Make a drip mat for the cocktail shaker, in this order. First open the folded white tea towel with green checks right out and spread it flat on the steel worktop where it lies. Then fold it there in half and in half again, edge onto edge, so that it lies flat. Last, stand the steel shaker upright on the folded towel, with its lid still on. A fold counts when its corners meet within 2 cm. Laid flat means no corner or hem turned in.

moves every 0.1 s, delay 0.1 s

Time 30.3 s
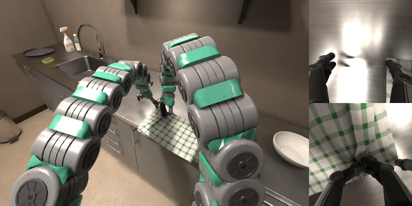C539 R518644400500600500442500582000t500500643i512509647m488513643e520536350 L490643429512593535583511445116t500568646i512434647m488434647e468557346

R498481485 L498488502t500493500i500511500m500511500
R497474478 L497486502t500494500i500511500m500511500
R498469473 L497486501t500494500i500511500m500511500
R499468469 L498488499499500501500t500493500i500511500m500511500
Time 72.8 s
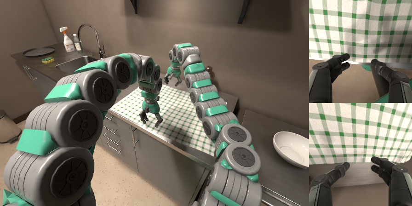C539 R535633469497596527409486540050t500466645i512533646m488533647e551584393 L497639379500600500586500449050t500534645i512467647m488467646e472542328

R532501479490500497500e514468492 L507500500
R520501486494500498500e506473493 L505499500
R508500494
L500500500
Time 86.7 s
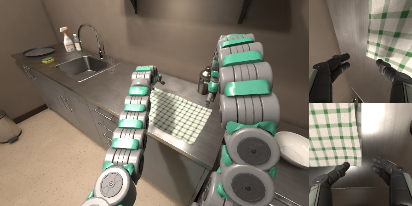C539 R584632416500600500555500584050t500466645i512533647m488533646e564538361 L504631470518570569453568444062t500546646i512467647m488467647e484593359

R486497508500486500500 L501496474491490492500
R485500509500484500500 L501499471490488492500
R485502509500484500500 L501501470489488493500t500498500
R485503509500484500500 L500501471488487493500e509496488
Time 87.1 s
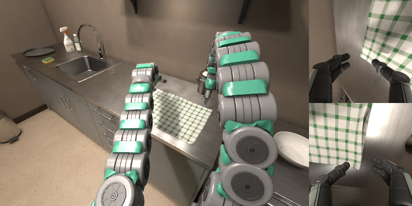C539 R578630420500600500534500594050t500466645i512533647m488533646e560538364 L505629457517576563472565429051t500535646i512467647m488467647e488584349

R485502509500484500500 L499500471488487493500e509498490
R485502508500484500500 L501500471489487493500
R484502508500484500500 L501502470489486494500
R485502508500484500500 L501501471489486495500
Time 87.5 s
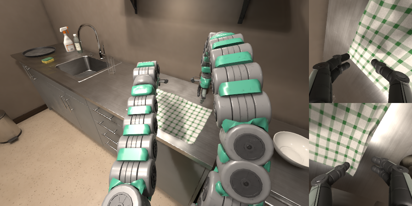C539 R572631423500600500513500599050t500466645i512533647m488533646e558539366 L505630445515583554491556417050t500534646i512467647m488467647e491583345

R485502508500484500500 L501501471488486495500
R485502509501484500500 L500500471489485495500
R485502509501484500500 L500501470489485496500
R485502509500484500500 L501502470489485496500e505487490
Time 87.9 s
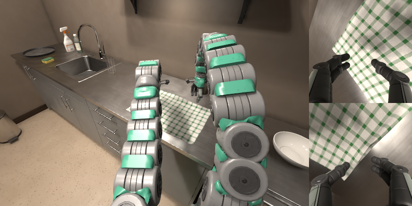C539 R565632427501600500488500599050t500466645i512533647m488533646e554541368 L505631432511589544514542410050t500534646i512467647m488467647e494583340

R484502508500484501500 L500501471489485496500e504482489
R484502508500484501500 L500501471489485497500e502480489
R485503508500484500500 L501502471489484498500e501478489
R485503508500484500500 L501500470490484498500e498476489
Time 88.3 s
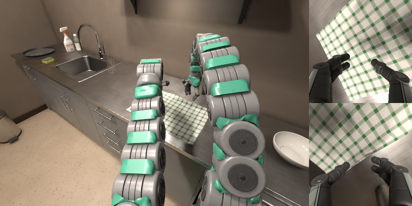C539 R558632431500600500464500593050t500466645i512533647m488533646e551543371 L505632419508595531537526411050t500534646i512467647m488467647e496577335

R485502508500484500500 L500502470490485499500e496477490
R485501508500484500500 L501501471490485499500e494478492
R485501509501484500500 L501502471490484500500e492479494
R485502509501484500500 L501502470490484500500e491480494
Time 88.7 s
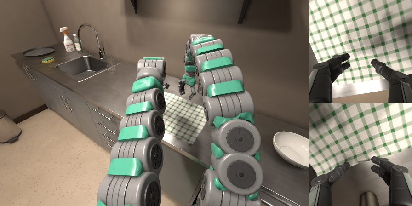C539 R552633434500600500442501582050t500466645i512533647m488533646e547546374 L505633405505598519558513419050t500534646i512467647m488467647e494567330

R485503508500484500500 L500502471491484500500e489482495
R485503508500485500500 L500502473491485501500e489485497
R487502507500487500500 L500502475492487501500e492488499
R490501505500490500500 L499501481494490501500e496494498
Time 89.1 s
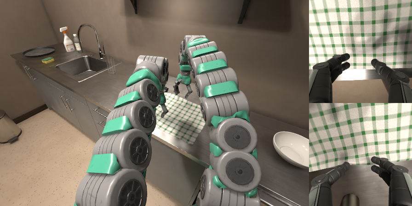C539 R545634438500600500424500565050t500466645i512533647m488533646e544548377 L505634392501600507575503434050t500534646i512467647m488467647e489559327

R494500504500494501500 L500501488495493501500e501499499
R498500502500497501500 L500501494e502501500
hold
R500500499
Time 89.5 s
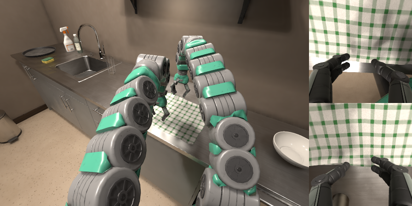C539 R542635440500600500418500557050t500466645i512533647m488533646e543550379 L505635386500600500582500443050t500534646i512467647m488467647e488557326

hold
R502500498
R511501493
R522502486
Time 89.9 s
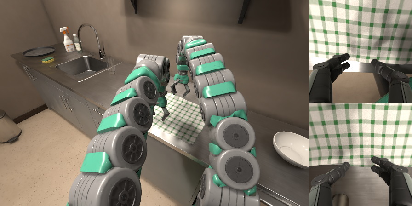C539 R542635440500600500418500557050t500466645i512533647m488533646e543550378 L505635386500600500582500443050t500534646i512467647m488467647e489557326

R532502480
R537504477
R539503475
R539504476
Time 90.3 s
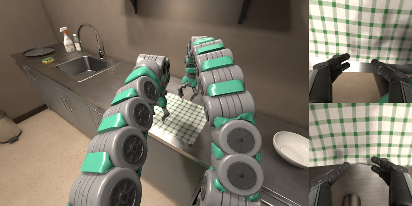C539 R555636432499600500418499557050t500466645i512533647m488533646e549545372 L505635386500600500582500443050t500534646i512467647m488467647e489557326

R535505479
R529507483e512499491
R519509494
R510512503500500499500
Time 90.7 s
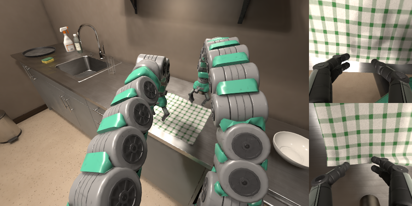C539 R572639422499600500418499557050t500466645i512533647m488533646e558542367 L505635386500600500582500443050t500534646i512467647m488467647e489557326

R505512507
R505510507
R505508508
R505504508
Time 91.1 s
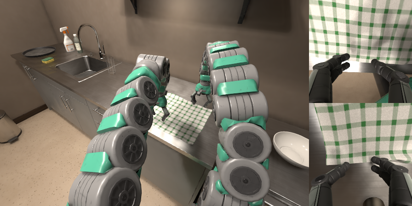C539 R574643424500600500418500557050t500466645i512533647m488533646e559545369 L505635386500600500582500443050t500534646i512467647m488467647e489557326

R502493508
R496482508
R485480509
R474485512
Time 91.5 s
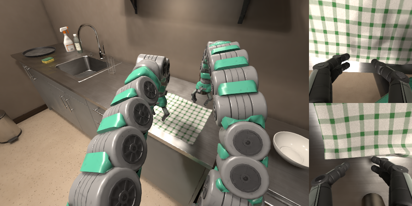C539 R574639428500600500418500557050t500466645i512533647m488533646e559545371 L505635386500600500582500443050t500534646i512467647m488467647e489557326

R465491516
R459496518
R457498518
R458497518
